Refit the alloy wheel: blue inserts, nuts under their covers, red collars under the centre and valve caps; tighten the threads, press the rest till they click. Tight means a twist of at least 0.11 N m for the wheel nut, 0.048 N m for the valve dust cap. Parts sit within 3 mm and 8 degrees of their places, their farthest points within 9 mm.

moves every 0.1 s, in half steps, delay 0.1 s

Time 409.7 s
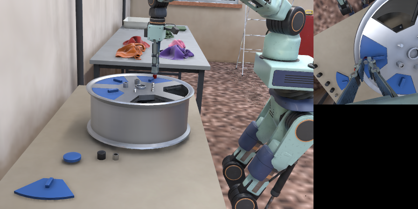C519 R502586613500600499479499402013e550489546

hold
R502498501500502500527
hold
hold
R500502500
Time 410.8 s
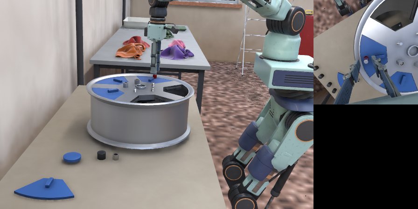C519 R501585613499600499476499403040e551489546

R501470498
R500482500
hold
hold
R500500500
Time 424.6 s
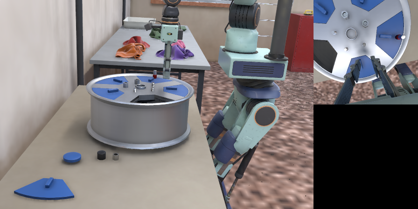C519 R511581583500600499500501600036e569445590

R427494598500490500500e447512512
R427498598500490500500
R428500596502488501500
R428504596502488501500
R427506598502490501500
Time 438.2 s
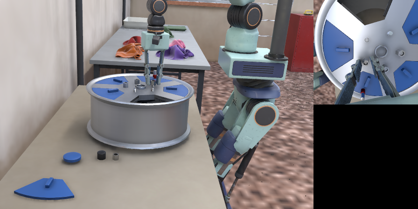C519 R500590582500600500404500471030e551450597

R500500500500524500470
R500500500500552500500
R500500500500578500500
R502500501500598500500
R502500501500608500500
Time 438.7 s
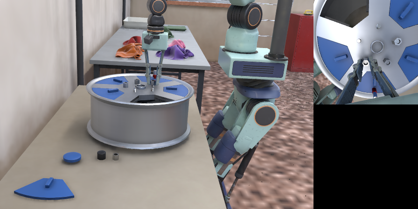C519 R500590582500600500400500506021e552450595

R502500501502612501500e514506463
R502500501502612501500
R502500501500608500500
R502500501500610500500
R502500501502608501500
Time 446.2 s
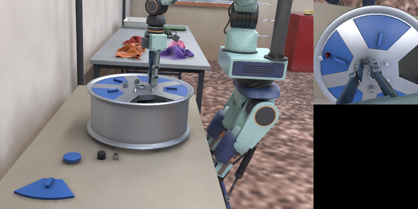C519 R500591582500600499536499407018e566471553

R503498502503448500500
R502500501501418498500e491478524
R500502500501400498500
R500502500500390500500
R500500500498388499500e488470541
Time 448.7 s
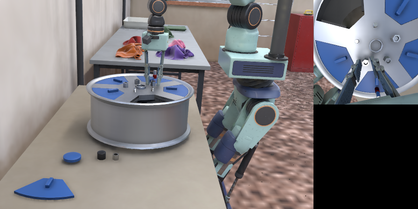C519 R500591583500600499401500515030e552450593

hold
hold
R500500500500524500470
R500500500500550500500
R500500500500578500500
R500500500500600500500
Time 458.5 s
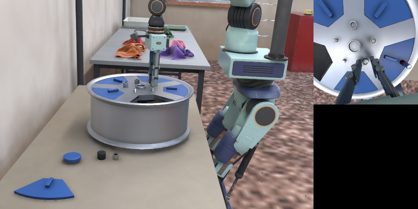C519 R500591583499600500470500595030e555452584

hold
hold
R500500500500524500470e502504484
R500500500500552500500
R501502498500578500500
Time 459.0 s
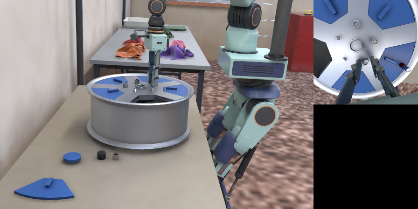C519 R500591583500600500472500596029e556452584

R500500500500600500500
R502500501500610500500
R502500501500612500500e515518458
R502500501500614500500
R502500501502612501500
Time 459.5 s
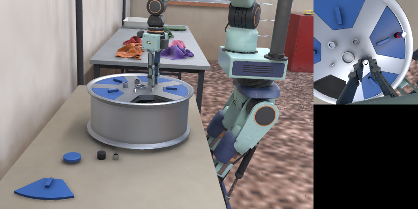C519 R500591582500600499558501581018e558456575

R502500501502610501500
R502500501502614501500
R502500501502612501500e516530454
R502500501502608501500
R502500501502590501500
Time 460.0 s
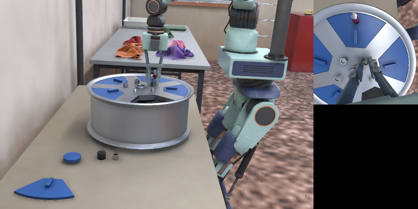C519 R500591582500600499599500489018e562462564

R502500501502572501500
R502500501502554501500
R502500501502536501500
R502500501500518500500e506510487
R502500501500506500500
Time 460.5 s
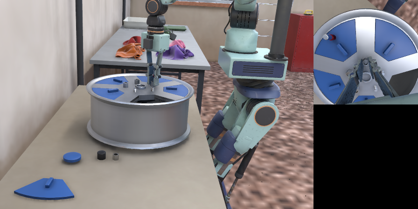C519 R500591582500600499576499435018e564467557

hold
hold
R502500501500472500512
R502500501500442500500
R499500502500414500500
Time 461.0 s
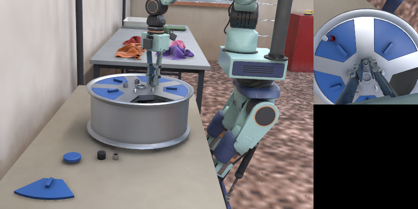C519 R500591582500600499577499437020e564467557

R498500499501390498500
R498500499501384498500e486472540
R500500500500380500500
R500500500498382499500e485476544
R500500500498382499500
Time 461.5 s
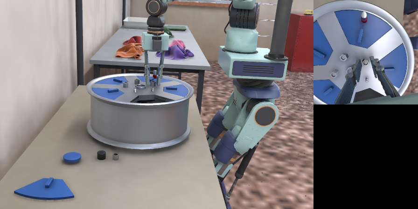C519 R500591582500600500596500529030e561459568

R500500500500380500500
R500500500500380500500
R500500500500382497500e484486536
R500500500500382497500
R498500499500380500500
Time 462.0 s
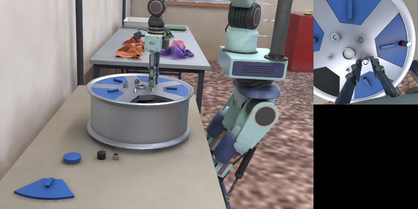C519 R501591582500600500517500599030e557454579

R500500500500384500500
R500500500500406500500e491494524
R500500500498436499500
R500500500498466499500
R500500500
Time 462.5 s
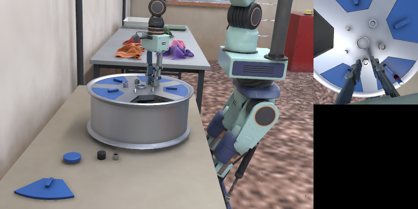C519 R500591582500600500431500572030e554452587

hold
hold
hold
hold
R500500500500508500470
R500500500500520500500
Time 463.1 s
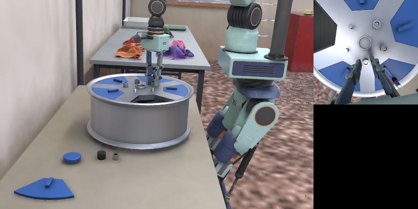C519 R500591582500600499428501569030e553452588

R500500500502542501500
R500500500502566501500
R500500500500588500500
R500500500500600500500
R500500500500606500500e514512460
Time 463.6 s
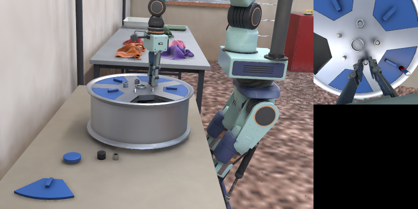C519 R500591582500600499468501595018e555453584

R502500501500608500500
R502500501502608501500
R502500501502608501500
R502500501502608501500
R502500501502606501500e515522456
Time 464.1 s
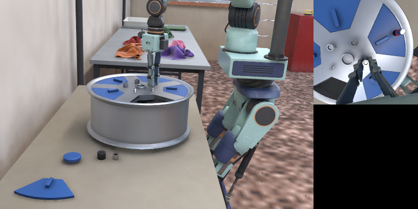C519 R500591582500600499555501584018e558456574

R502500501502608501500
R502500501502608501500
R500500503502610501500
R502500501500610500500e516532454
R500500500500594500500
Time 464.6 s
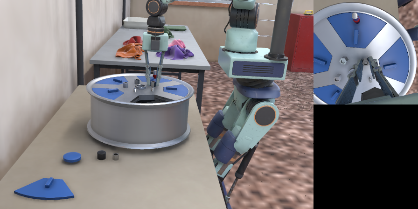C519 R500591582500600499600500491021e562462564

R500500500502574501500
R500500500502556501500
R500500500500538500500
R500500500500520500500
hold
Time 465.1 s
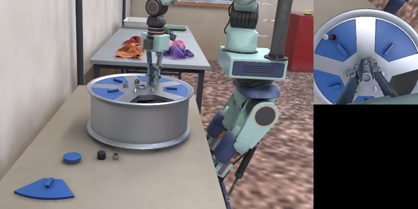C519 R500591582500600500575500434019e564467556

hold
R500500500500504500517
hold
hold
hold
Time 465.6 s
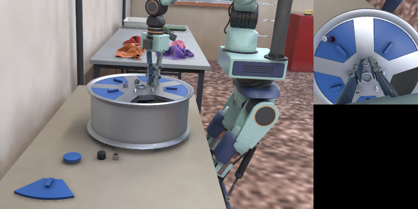C519 R500591582500600499573499432022e564468556

R502498501
R502478501
R498458503
R493456515
R487464533500498500500
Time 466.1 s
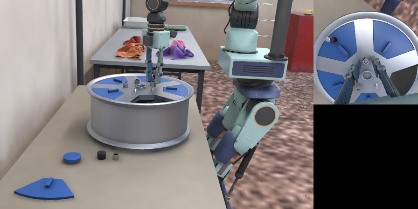C519 R500587582500600499572500431036e567465557

R475478564500488500500
R464488594500476500500e442492538
R456498610500462500500
R453506613502450501500
R455510615503444502500
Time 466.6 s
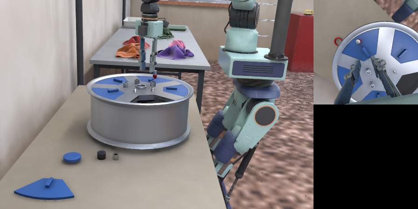C519 R492581602500600499583500444036e556462567

R456512613502444504500
R455514615500444503500e428512571
R454514612502444501500
R454516612503444502500
R455518615503444505500
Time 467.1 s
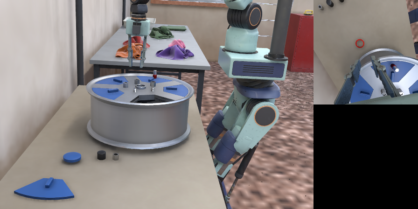C519 R480585633498600499600502493036e536464587

R456520616503444502500
R456520610503444502500e449534580
R456524610505444504500
R454528612505444504500
R454532609503446502500
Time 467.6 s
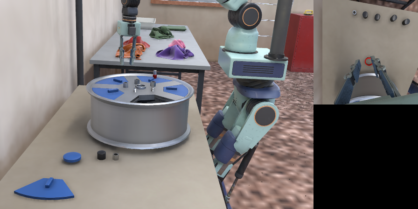C519 R467590664495600500589504545036e520473610

R454536609503444502500
R456542606505444504500
R455550605506444505500e477572589
R455562595505444504500e480586586
R457574586505444504500e487596584
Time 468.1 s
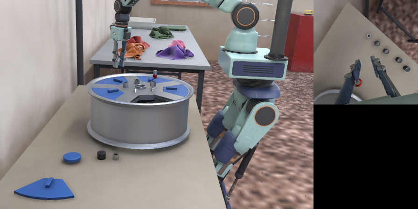C519 R455601694493600501555503584036e512490636

R462588570506448505500
R470596548505456504500
R478584524505472504500
R488566506503486502500
R492532497
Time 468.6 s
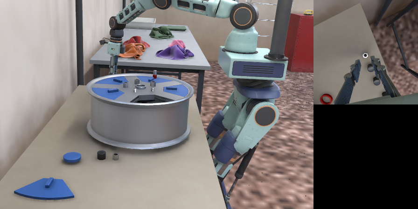C519 R446623710491600501515501599036e510516655

hold
hold
hold
R496518499
R494534501502502501500
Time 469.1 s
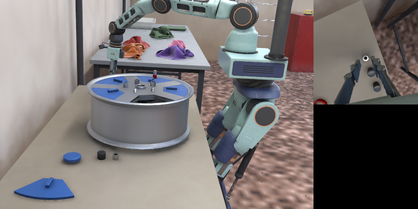C519 R445627710490600501513500599036e510519655

R496538502
R497528500
R498522499
R497512500
hold
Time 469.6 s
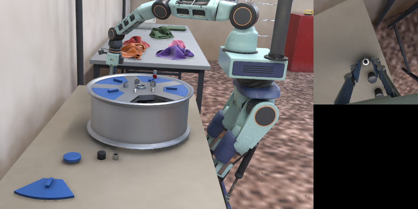C519 R444635710490599502514500599036e510526656

R500502500
hold
hold
R500498500500500500464
hold
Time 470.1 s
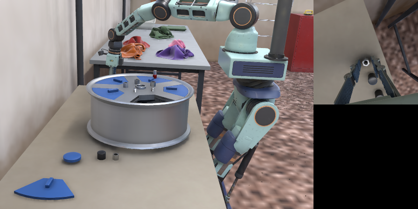C519 R444636710490599502514500599036e510527657

R500500500
hold
hold
hold
hold
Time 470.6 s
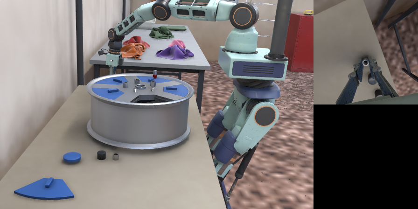C519 R444636710490599502514500599019e510527657

hold
R500496500
R503476500
R505448497500494500500
R509416489501480498500
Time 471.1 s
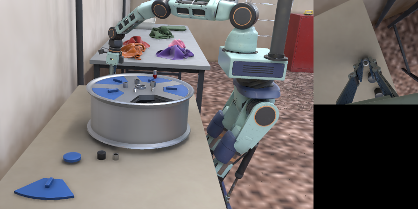C519 R444633710489599502514500599018e510525656

R515398478501462496500e502408471
R521396455503446492500
R525404433503436492500
R526414413503430492500
R529426403503430492500
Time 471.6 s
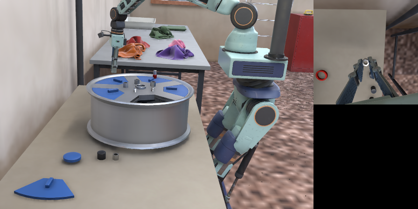C519 R450607699492600501470496595018e511498647

R528440394503430492500
R528450392503428492500
R527458389502428491500e531436442
R528462384501430493500e532444444
R528466382501430493500
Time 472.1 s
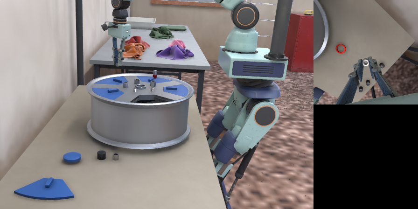C519 R457592670496600501417496556018e520475631

R527470383501430493500
R527476383499430492500
R525480382498430493500
R526480380498430493500
R526480380498430493500
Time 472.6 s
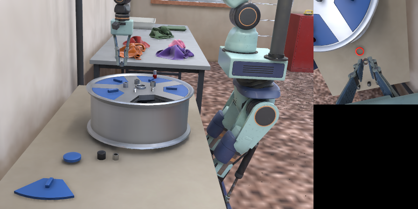C519 R465585638500600501400501493018e530462619

R525482382497432495500e525480466
R526484380495432493500
R526486380495430493500
R525486382494432495500
R525488382494432495500
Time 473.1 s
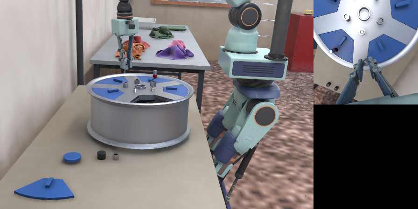C519 R472581605505600500426504433018e537457610

R526490380494432495500
R525492379494430495500e501504467
R524496383494434495500
R523504391492446497500
R522512402494460498500
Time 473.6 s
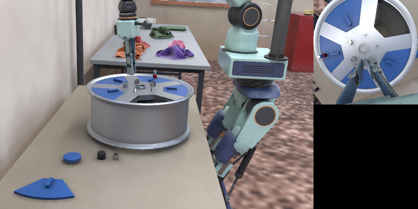C519 R480579573510600500480502402018e538457602

R515522436496476499500
R508528468497490500500
R502520491
hold
hold
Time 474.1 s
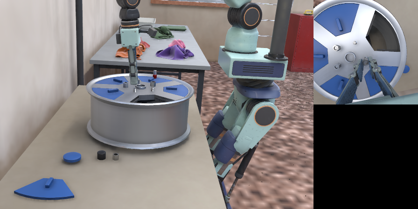C519 R482584561510599499496500400018e535461597

R503504500
R503510500498500499500
R503512500
R502510501
R502506501
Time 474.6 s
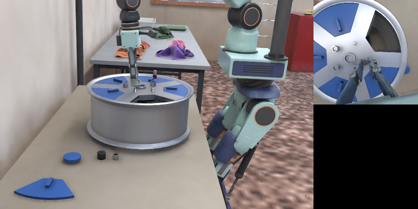C519 R483586561511599499496499400018e534461597

R500502500
hold
hold
R500504500
R502510501
R502512501
